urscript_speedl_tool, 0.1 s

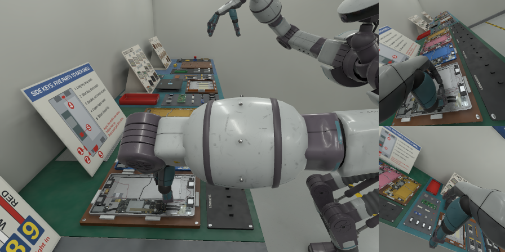R 181 84 1377, 0 100 0, -100 0 10, 119, tips 21 -14 152, 30 130 154, 6 130 155. L -60 416 514, 10 99 6, 20 3 -98, 4, tips 24 -39 133, 27 -74 136, 9 -54 81. Base. Camera 444, 0 41 91, 100 1 0

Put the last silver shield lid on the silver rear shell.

speedl(in_tool([0.000, 0.000, 0.000, 0.00, 0.00, 0.00]), a=5) # right
rq_move(0) # right
set_thumb([0.000, 0.000, 0.000]) # right
set_index([0.000, 0.000, 0.000]) # right
set_middle([0.000, 0.000, 0.000]) # right
speedl(in_tool([-0.067, 0.057, 0.039, -0.05, 0.00, 0.42]), a=5) # left
rq_move(255) # left
set_thumb([0.000, 0.000, 0.000]) # left
set_index([0.000, 0.000, 0.000]) # left
set_middle([0.000, 0.000, 0.000]) # left
set_base([0.000, 0.000, 0.00])
